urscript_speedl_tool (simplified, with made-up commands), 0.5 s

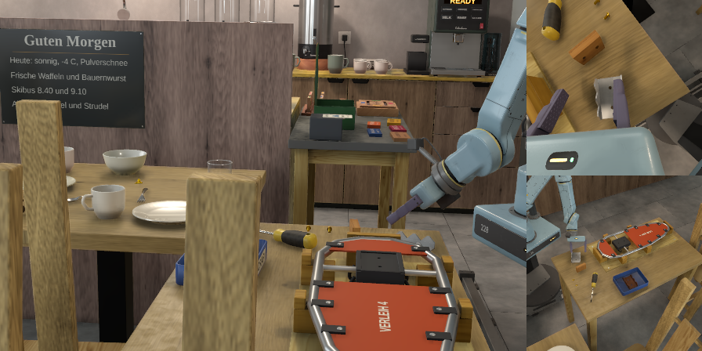R 290 375 1453, -62 68 40, 51 -5 86, 72. Base. Camera 445, 0 21 98, 100 -2 0

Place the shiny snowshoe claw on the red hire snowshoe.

speedl(in_tool([-0.021, 0.014, 0.001, 0.01, 0.03, 0.06]), a=5)
rq_move(0)
set_base([0.000, 0.000, 0.000])
